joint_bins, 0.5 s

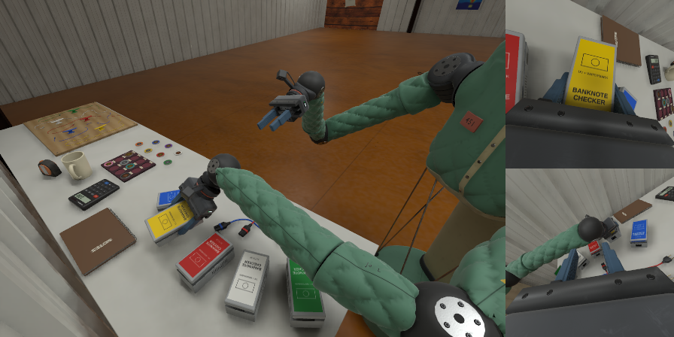R joints 42 32 -28 129 -137 68 36, 751 -80 1098, 74 60 -31, 54 -80 -27, 45. L joints 76 24 -80 82 -147 74 101, 1030 53 888, 72 11 -69, 47 -81 36, 70. Torso joints 596. Camera 841 543 1409, -5 -80 -59, -100 9 -3

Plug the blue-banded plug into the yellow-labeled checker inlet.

126 114 99 98 94 130 115 104 115 138 150 141 132 96 151 139 128
